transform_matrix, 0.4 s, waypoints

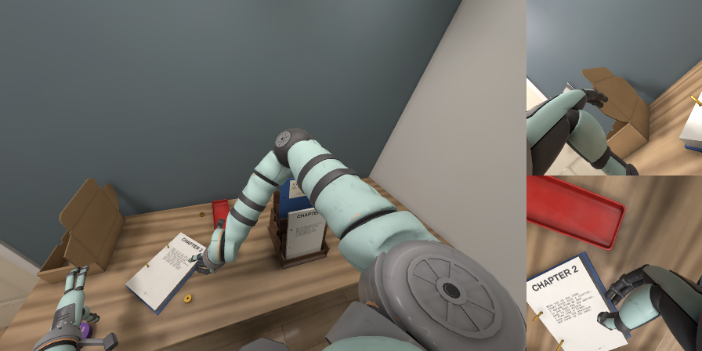R 439 -60 76, 66 62 -42, -33 -26 -91, 20, tips 12 23 104, 20 56 105, 6 56 105. L 502 186 100, 64 -6 -77, -76 7 -64, 81, tips 13 26 95, 18 -104 95, 3 -104 96. Base. Camera 109 -52 645, 62 -49 -61, -59 -81 5
right matrix: 0.671 -0.333 0.663 0.439 -0.741 -0.262 0.618 -0.060 -0.033 -0.906 -0.423 0.076; gripper: 0.020; thumb: 0.012 0.023 0.104; index: 0.020 0.056 0.105; middle: 0.006 0.056 0.105
left matrix: -0.091 -0.762 0.641 0.502 -0.996 0.070 -0.058 0.186 0.000 -0.643 -0.766 0.100; gripper: 0.081; thumb: 0.013 0.026 0.095; index: 0.018 -0.104 0.095; middle: 0.003 -0.104 0.096
base: 0.000 0.000 0.000

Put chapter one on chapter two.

right matrix: 0.865 0.010 0.502 0.388 -0.484 -0.246 0.840 -0.109 0.132 -0.969 -0.208 0.093; middle: 0.005 0.056 0.105
left matrix: -0.090 -0.762 0.641 0.501 -0.996 0.071 -0.056 0.186 -0.002 -0.643 -0.766 0.100; index: 0.018 -0.103 0.095
